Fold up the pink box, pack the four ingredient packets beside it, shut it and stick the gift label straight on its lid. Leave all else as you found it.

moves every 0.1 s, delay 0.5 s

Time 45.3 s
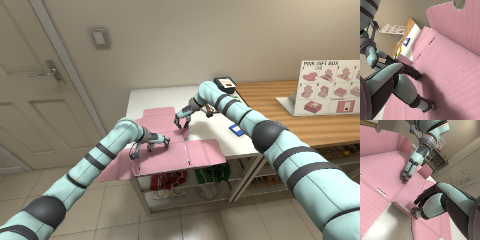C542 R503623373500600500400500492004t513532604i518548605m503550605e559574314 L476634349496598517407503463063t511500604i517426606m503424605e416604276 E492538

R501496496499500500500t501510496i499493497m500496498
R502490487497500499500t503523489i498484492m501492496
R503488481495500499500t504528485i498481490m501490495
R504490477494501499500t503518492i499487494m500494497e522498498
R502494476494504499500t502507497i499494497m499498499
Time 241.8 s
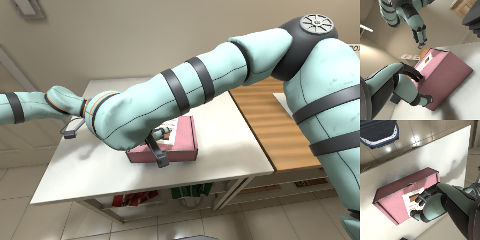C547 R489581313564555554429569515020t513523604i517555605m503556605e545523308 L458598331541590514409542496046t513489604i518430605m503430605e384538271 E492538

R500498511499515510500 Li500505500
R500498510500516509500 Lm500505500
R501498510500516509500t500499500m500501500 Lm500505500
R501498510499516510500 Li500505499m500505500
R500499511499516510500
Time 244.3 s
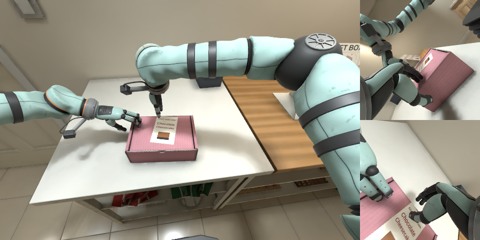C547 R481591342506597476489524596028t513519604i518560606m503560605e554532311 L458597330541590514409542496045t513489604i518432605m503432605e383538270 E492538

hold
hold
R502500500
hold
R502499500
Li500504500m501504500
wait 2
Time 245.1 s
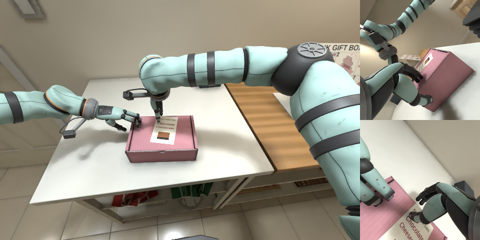C547 R481595342503597476491524597029t513518604i518560606m503560605e554533312 L458597330541590514409542497044t513489604i518433605m503432606e383538270 E492538

R501498498 L502507500
R502498495 L502508500
R503498495
R502498496 Li499504500
R501497497
R501496498
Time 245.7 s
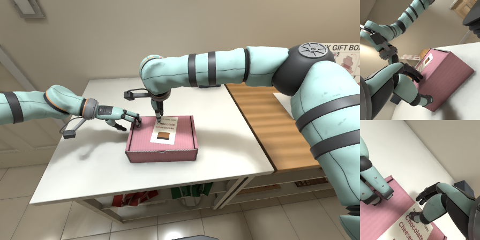C547 R482595342503597476491524597029t513518604i518560606m503560605e554533312 L458597330541590514409542496045t513489604i518433605m504432605e383538270 E492538

R501494499i500498499
R501493499i500497499
R501494499i500496499
R501495499i500498500
R502496499 Li499504501m500505500
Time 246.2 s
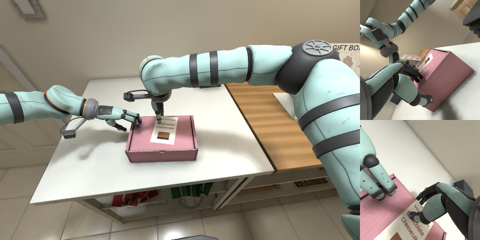C547 R482594340503597476491524597031t513518604i518562606m503561606e555532311 L458598331542590514410543497045t513489604i518432605m504432605e383538271 E492538

R502498498i500501501
R502499497
R502500497i500501500 Li499504500
R502500498 Lm501505499
hold
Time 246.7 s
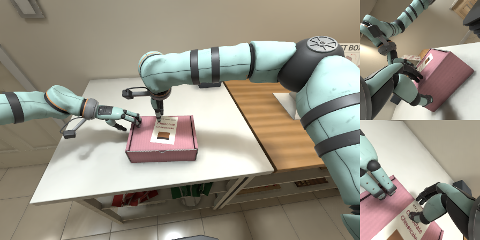C547 R482592339503597476491524597029t513518604i518559605m503560605e556530311 L458598331542590514410543497045t513489604i518432605m504432605e383539271 E492538

hold
L502508500
R501499502
R500499510500501501500
R499501516
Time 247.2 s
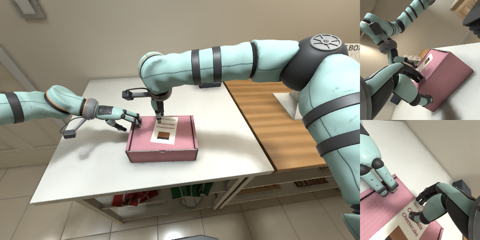C547 R483592338503597476491524597029t513518604i518560605m503560605e556530311 L458597331542590514410543497045t513489604i518432606m503432605e383539271 E492538

R499506510500500501500 Li499504499
R500511501
R501511496
R501508496501500501500t500502500i500498500m500498500
R501504497500500500500t500504500
R501503498498500500500t501511498i500493499m500496499 Li500504500
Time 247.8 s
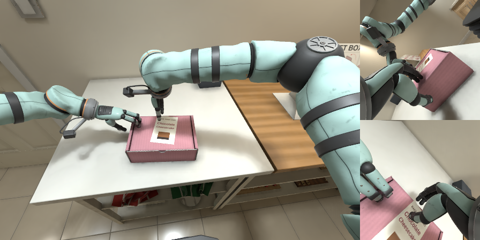C547 R482592342503597476492524597029t513518604i518560605m503560605e555532312 L458598331542590514410543497045t513489604i517432606m503432605e383539271 E492538

R501503499497500500500t502519495i500488497m500493498 Lm501505500
R501503500t502521494i499486496m500492497 Li500504501
R501503500498500499500t503525492i499484495m500491497
Rt503524491i499483495m501491497
R501502497506500501500t503523491i500482494m501489497
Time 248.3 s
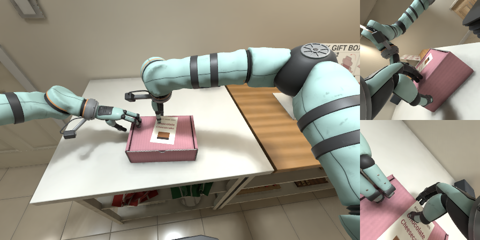C547 R482596341502597476491524597026t513520604i518559605m503559605e555533312 L458598331542590514409542497045t513489604i517432605m503432605e383539271 E492538

R501501496515500501500i500481493m501489496
R501501495518500501500m500489496
R501500494519500502500i499482493m500489496
R500497493519500502500t500502501i499485495m500493498 Lm499505500
R500496493517500502500t499498502i499487496m500495499 Li499505500
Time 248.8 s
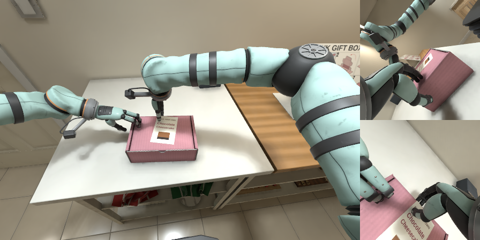C547 R482595341502596473492527596012t513531602i517556605m503556605e556533312 L458598331542590514410543497045t513489604i518432605m504431605e383539271 E492538

R500499495510499501500t498481508i500503502m500504502
R500500498t498481507m500505502
R500500499500500500500m500506502
Rt499487504i500503501 Li500506499
R501502500t499487503i500501500m500501500
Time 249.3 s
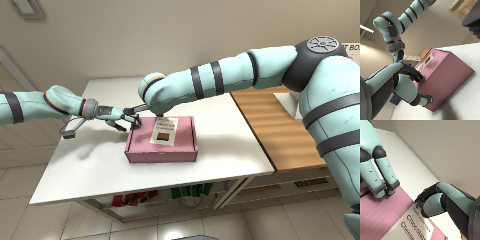C547 R482595340499600507492493599000t515545597i518549604m504550604e556530311 L458598330542590513410543497045t513489604i518431606m504432605e383538270 E492538

Rt499486503i500500499m500499499 Lm499505501
R501500501500500500500t499484503 L501499501500500500500m499505501
Rt499484504i500499500
Rt499485503m500499500
Rt499486502 L501501499i501500500
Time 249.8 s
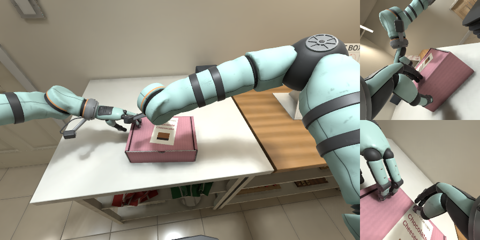C547 R482594340498599513491487599008t513534602i518554606m504555606e556530311 L458598331542590514410542497045t513489604i517432605m504432605e383539271 E492538

R501502497t499486502 Li501500501m500502500
R501502499497499499500t499487502 L501502499i501499501m500501500
R503501503492496498500i500501500 L501504499i500499501
R504500505487493498500t499489501m500501500 L501506499i500498500
R504500505485492498500t499492500 L502508499m500501499
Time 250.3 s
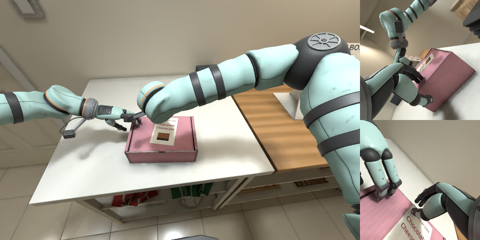C547 R482593340498599513491487599013t513527604i518553605m504554605e556529310 L458597330543589514410543497042t513489604i517436605m503434606e383539270 E492538

R503500505485492497500t499500500i500501500 L502508500
R502499505486491497500t500508499 Li501499500
R501500504486491497500t500509499i500501500m500501500 Li501500501m501503500
R501501503485492496500
R501502503486493496500t500504499
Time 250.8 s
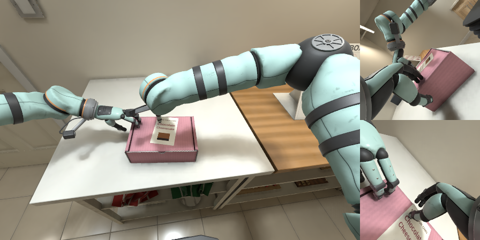C547 R483594341501600499484501599025t512515606i518553606m504553605e559530311 L458597330543589514410544497044t513489604i518433605m503432606e383539270 E492538

R501504501488493497500 Lm501504500
R501505500490494498500
Li500502500
Lm501505500
hold
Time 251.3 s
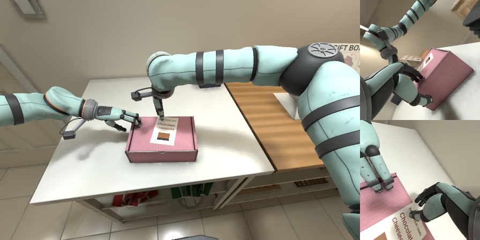C547 R483594343510595472470530591020t512522605i518555606m504555605e556534312 L458598331544589514410544497046t513489604i518431605m503431605e383540270 E492538

Li500503500
R501499499 L503507499
R502498497 L503509499m501505500
R502498495500500499500 L503510499i499503500
R502498495
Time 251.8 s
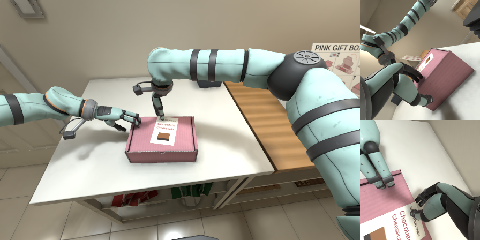C547 R483596342515591462465541585018t512524604i518555606m504555605e554537312 L458598331544589514410544497046t513489604i518431605m503431605e383540270 E492538

R501498496
R501497497 Lm501506500
R501497498i500495499
R501496498i500493498
R501496499 Li499504501
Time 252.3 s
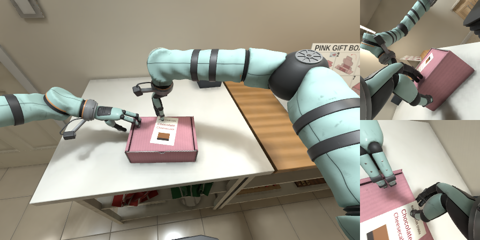C547 R483595341516591462466541585020t512524604i518557606m504555605e555536312 L458598331544589514411545497046t513489604i518431605m503431605e383540270 E492538

R500496499i499491498
R500496499i499490498 Li499505501m501506501
hold
Ri500489497 Lm501507500
R501498498i500489497 Li500506499m501507500
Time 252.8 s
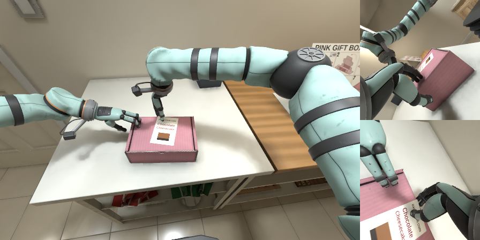C547 R484594340516591462466541585021t512524604i518560606m504555605e555535312 L458598330544588514411545497046t513489604i518431605m503431605e383540270 E492538

Ri500489497
Ri501489497
R501498498
R501496497i500488497
R501495497i500488497 Li500506500
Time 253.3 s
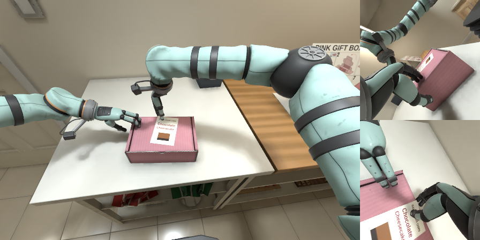C547 R483593341516591462466541585020t512524604i517558606m504555605e555534312 L458598330544588514411545497046t513489604i518431606m503431605e383540270 E492538

Ri500487497
hold
Ri499488496
R500499497i499490497 Lm501507501
hold
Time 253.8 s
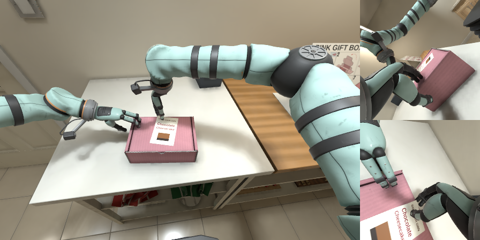C547 R483593340516591462466541585020t512524604i518558606m504555605e555534311 L458598330544588514411545497045t513489604i518432605m504432605e383540270 E492538

R500500497500501501500i500494499 Li499507500
R501500496501505501500i500496499
R502500494502508501500i500498499
R502500494503510500500i500499500
R502501494502512500500i500499500
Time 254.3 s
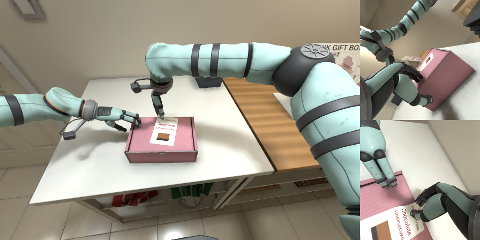C547 R483592340516591462466541585016t512524604i518550604m504555605e555534312 L458598330544588514411545497045t513489604i518432605m504432605e383540270 E492538

R502501494502514500500i500500501 Lm501506501
R502501495502515501500i500502501m500497500
R502501496501515501500i500503501m500495499
R502501496501512500500
R501501496500507500500i500502500m500491498 Li499508499
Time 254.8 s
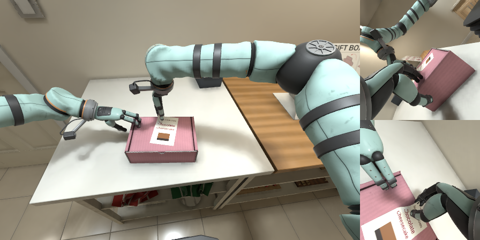C547 R484592339510593465477537590017t512524604i518550604m503557606e556531311 L458598330544588514411545497045t513489604i518432606m504432605e383540270 E492538

Rm500491498 Lm500507501
Rt501500500i500501500m500489497
Rm500493498 Li500508499m500508500
R501500498500497500500t501507498i500496499m500495498
R501500499500490500500t502513496i499492498m500494498
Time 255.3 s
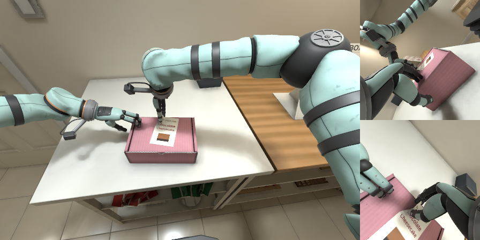C547 R484592338501594467499533594020t512524604i518553605m504560606e555527310 L458598330544588514411545497045t513489604i518431606m504431605e383540270 E492538

R501500500499485500500t502519494i499488496m500493498
R501500501499483500500
R500500501499482500500t501507498i500496499
R501500501500481500500t500501500i500499500m500498500
R502499501500481500500t500497502i500500501m500500501
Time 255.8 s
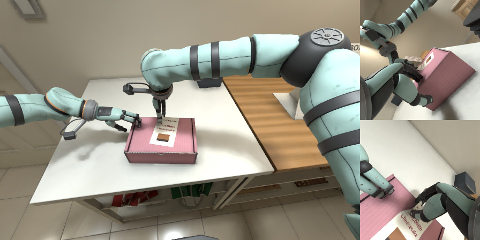C547 R483592337502594467496533594016t513526604i518552605m504557605e555528311 L458598330544588514411545497045t513489604i517432605m504432605e383540270 E492538

R502500501499482500500t499496502i500501501
R502500501499482500500t499495502i500501501
R502500500499482500500 Li501508499
R502500500499482500500
R502500500499482500500t500496501i500503501
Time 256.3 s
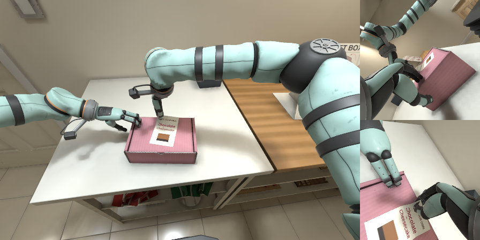C547 R484592338514594469465534587000t514537601i517547603m504552604e558533312 L458598331544588514411545497045t513489604i517432605m504432605e383540271 E492538

R502500499500482499500t500494501i500505501m500501500
R502500499500482499500t500493501i500506501 Li501508500
R501500500499482499500
R500500500499482499500
R500500499499482499500t500499500 Lm499508500
